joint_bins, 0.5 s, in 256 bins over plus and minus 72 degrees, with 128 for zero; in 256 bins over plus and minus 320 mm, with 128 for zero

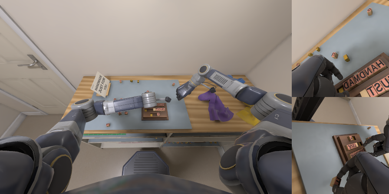R joints 48 77 -99 62 115 -79 -118, 509 -255 83, 20 1 -98, -54 83 -11, 6, tips 15 31 124, 16 61 125, 7 44 69, -10 40 61, -21 39 55. L joints 12 55 -89 91 19 -86 80, 472 -30 70, -2 1 -100, -100 -1 2, 16, tips 15 -25 124, 15 -67 125, 7 -44 65, -10 -42 57, -22 -41 52. Torso joints 662. Base. Head 0 54. Camera 107 -2 663, 58 0 -82, 0 -100 0

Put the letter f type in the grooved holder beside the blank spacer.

122 143 113 161 111 164 232 0 128 128 128 128 128 128 128 128 126 128 128 127 128 128 127 132 124 129 140 124 85 156 44 128 128 128 128 128 128 128 128 129 128 129 131 129 129 130 128 128 128 128 128 128
